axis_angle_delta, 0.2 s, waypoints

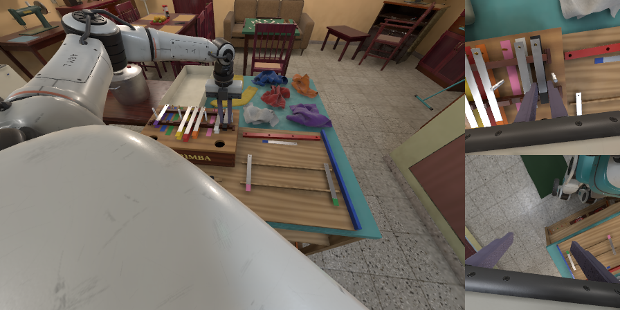R 303 -319 496, 0 0 -100, 0 100 0, 128. L 506 432 148, 0 0 -100, 60 -80 0, 22. Base. Head 42 52. Camera 126 50 581, 46 41 -78, 67 -74 0

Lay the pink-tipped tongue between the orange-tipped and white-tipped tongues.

left position: 0.0 -0.1 0.6; gripper: 3.2
head: -0.1 0.0
